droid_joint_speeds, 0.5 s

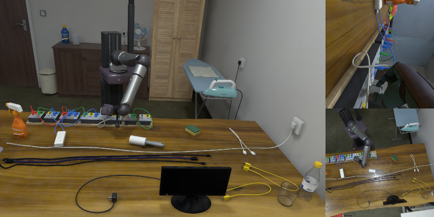R joints -7 81 -38 78 1 85 75, 343 -188 835, -77 32 -54, -44 -90 8, 5, tips 15 33 124, 16 60 125, 7 45 63, -10 43 56, -22 42 51. Torso joints 734. Base. Camera 1844 -671 1647, -76 48 -43, 50 86 7

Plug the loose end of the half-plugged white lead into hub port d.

[0.00, 0.01, 0.01, -0.01, 0.01, 0.00, 0.01, 1.00, 0.000, 0.010, -0.003, 0.001, -0.009, -0.002, 0.000, 0.000, 0.000, 0.000, 0.000, 0.000, 0.000, 0.000, 0.000, 0.000, 0.000, 0.000, 0.000]
